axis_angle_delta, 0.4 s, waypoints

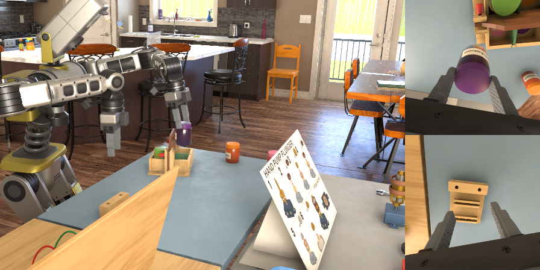R 350 -310 197, 0 0 -100, -4 100 0, 58. L 517 -14 208, 21 -7 -97, 30 95 0, 54. Base. Camera 744 -1573 629, -9 95 -28, 99 11 2

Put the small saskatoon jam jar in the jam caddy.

right position: 0.0 0.0 0.0
left position: -2.0 13.9 3.8; rotation: 0.00 -0.02 1.00 18.8; gripper: 4.0
base: 0.0 0.0 0.0
